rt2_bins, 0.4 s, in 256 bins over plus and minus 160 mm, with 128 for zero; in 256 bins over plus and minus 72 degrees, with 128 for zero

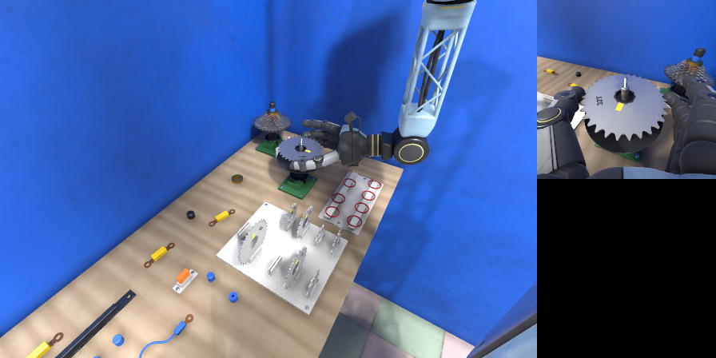R 692 -145 140, 73 65 -23, 66 -75 0, 129, tips 0 -80 176, 30 95 176, 0 72 178, -30 95 176. Camera 184 282 597, 64 -39 -66, -53 -85 -1

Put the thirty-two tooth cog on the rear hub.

0 128 128 122 128 128 128 64 128 128 128 128 128 128 128 128 128 128 128 128
